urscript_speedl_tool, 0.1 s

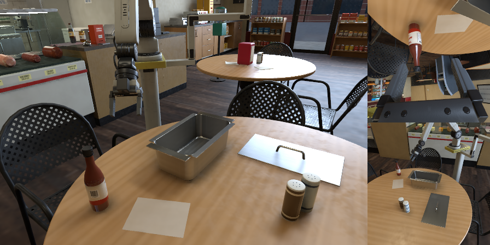R -178 266 640, 0 80 -60, 100 -3 -4, 68. Camera 475, -1 43 90, 100 3 0

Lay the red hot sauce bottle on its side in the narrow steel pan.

speedl(in_tool([0.007, -0.108, 0.241, 0.13, -0.90, 0.10]), a=5)
rq_move(0)
